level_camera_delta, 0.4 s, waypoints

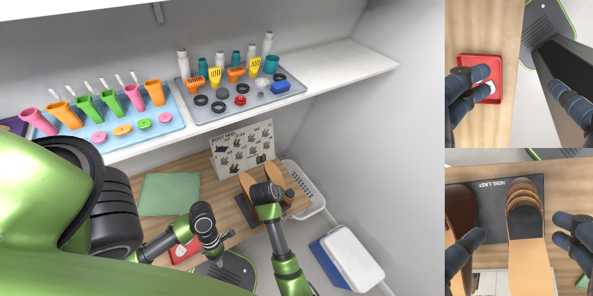R 202 773 238, 0 100 0, -90 0 -43, 69, tips 0 -44 145, 12 42 146, -12 42 146. L -30 757 62, 0 100 0, 43 0 -90, 58, tips 0 38 145, 12 -37 147, -12 -37 147. Base. Head 22 54. Camera 1828, 0 81 58, 100 0 0

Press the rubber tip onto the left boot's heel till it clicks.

R537507517500500500501t500500500i500500500m500500500 L500500500t500500500i500500500m500500500 B500500500 E499500
